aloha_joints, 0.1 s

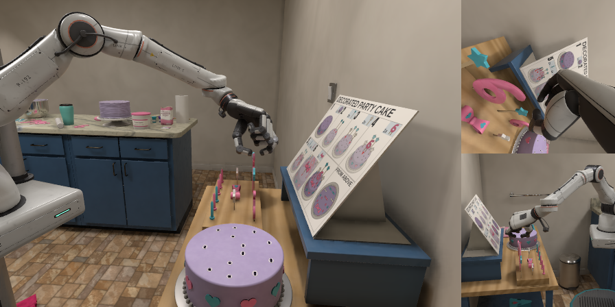R joints -53 41 71 -80 74 33, 637 446 1062, 23 -53 -82, 96 27 9, 9, tips 24 45 154, 25 88 156, 9 62 105, -14 57 94, -30 55 84. Torso joints 571. Camera 827 -350 1306, -32 91 -28, 94 33 2
[-0.929, 0.722, 1.247, -1.391, 1.287, 0.582, 0.07, 0.024, 0.045, 0.154, 0.025, 0.088, 0.156, 0.009, 0.062, 0.105, -0.014, 0.057, 0.094, -0.030, 0.055, 0.084, 0.571]

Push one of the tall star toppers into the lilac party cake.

[-0.925, 0.727, 1.256, -1.384, 1.268, 0.588, 0.07, 0.024, 0.045, 0.154, 0.025, 0.088, 0.156, 0.009, 0.062, 0.105, -0.014, 0.057, 0.094, -0.030, 0.055, 0.084, 0.571]
